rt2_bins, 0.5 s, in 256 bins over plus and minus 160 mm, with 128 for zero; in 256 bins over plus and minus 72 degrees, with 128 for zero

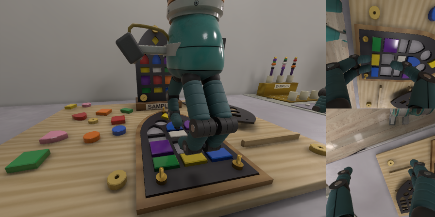R 375 -300 931, 0 0 -100, 0 100 0, 126, tips 0 -75 146, 12 74 147, -12 74 147. L 360 -17 883, 3 2 -100, 95 30 3, 39, tips 0 29 130, 12 -27 131, -12 -27 131. Base. Camera 192 5 981, 95 5 -31, 6 -100 0

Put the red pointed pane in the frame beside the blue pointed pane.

0 128 128 128 128 128 128 0 128 128 128 128 128 128 128 128 128 176 211 131 127 128 151 175 128 128 127 128 128 128 128 128 128 128 128 128
